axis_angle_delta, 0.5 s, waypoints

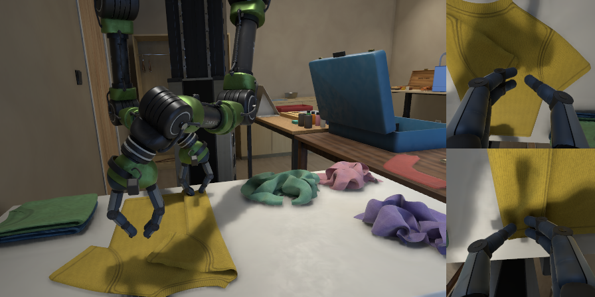R 244 58 823, 0 -1 -100, 38 -92 1, 12, tips 0 -15 146, 12 14 147, -12 14 147. L 570 39 872, 0 0 -100, 38 -93 0, 12, tips 0 15 146, 12 -14 147, -12 -14 147. Base. Camera 1033 303 1149, -95 -19 -24, -18 98 -4

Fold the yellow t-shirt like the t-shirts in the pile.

right position: 0.6 -1.5 3.7; rotation: -0.77 0.60 0.23 0.1; gripper: 1.2; thumb: 0.0 0.0 -0.1; index: 0.0 0.0 0.0; middle: 0.0 0.1 0.0
left position: 1.5 -3.6 0.5; rotation: 0.04 -0.02 -1.00 4.1; gripper: 3.4; thumb: 0.0 1.1 0.0; index: 0.0 -1.1 0.0; middle: 0.0 -1.2 0.0
base: 0.0 0.0 0.0
